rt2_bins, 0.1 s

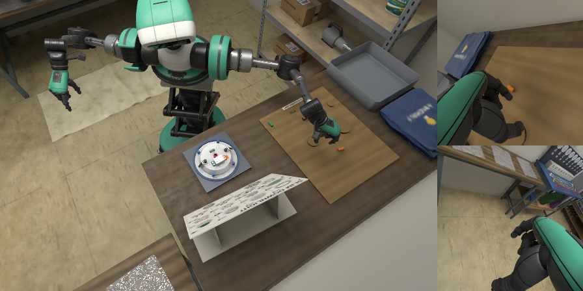R 398 -382 1013, 0 0 -100, 100 1 0, 55, tips 15 -1 125, 15 94 125, 6 43 74, -10 40 66, -22 39 60. L 389 687 911, 0 0 -100, 6 -100 0, 25, tips 15 -19 124, 15 -75 126, 6 -43 74, -10 -40 66, -22 -39 60. Base. Camera 1011 372 1870, -49 -11 -87, -16 99 -3

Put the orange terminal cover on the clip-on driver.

0 128 128 128 128 128 128 110 128 128 128 128 128 128 128 128 128 128 128 128 128 128 128 123 144 126 128 129 140 189 128 128 128 128 128 128 128 128 128 128 128 128 128 128 128 128 128 128
